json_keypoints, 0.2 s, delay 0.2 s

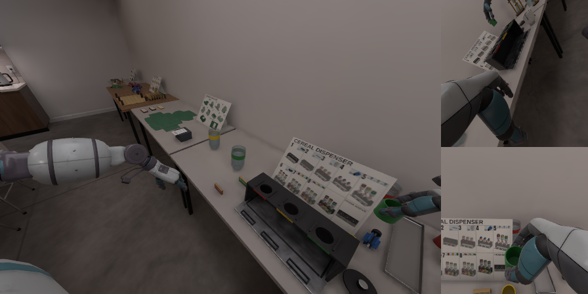R 670 -361 264, 34 36 -87, 73 -68 1, 48, tips 22 21 153, 30 89 155, 6 91 155. L 558 438 109, 21 7 -97, -31 95 1, 59, tips 21 -3 153, 21 -112 154, 9 -54 93. Base. Camera 197 35 683, 76 33 -56, 39 -92 0
{"right": {"points": [628.3, -403.8, 368.2, 644.8, -337.6, 263.7, 694.4, -384.1, 264.3], "thumb": [21.9, 21.5, 153.3], "index": [29.9, 89.1, 154.5], "middle": [5.7, 90.6, 154.8]}, "left": {"points": [532.5, 428.5, 226.3, 545.5, 475.3, 109.6, 570.1, 399.7, 109.1], "thumb": [21.1, -3.4, 153.3], "index": [20.9, -112.1, 154.4], "middle": [8.7, -54.3, 92.7]}, "base": [0.0, 0.0, 0.000]}

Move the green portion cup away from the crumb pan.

{"right": {"points": [618.0, -304.8, 368.9, 632.4, -241.5, 264.5, 674.7, -273.5, 264.5], "thumb": [22.7, 36.4, 151.2], "index": [29.7, 79.8, 152.6], "middle": [5.9, 84.2, 153.3]}, "left": {"points": [532.6, 428.7, 226.5, 545.7, 475.3, 109.8, 570.3, 400.0, 109.3], "thumb": [21.1, -3.7, 153.4], "index": [21.0, -112.3, 154.4], "middle": [8.8, -54.6, 92.4]}, "base": [-0.1, -0.1, 0.000]}
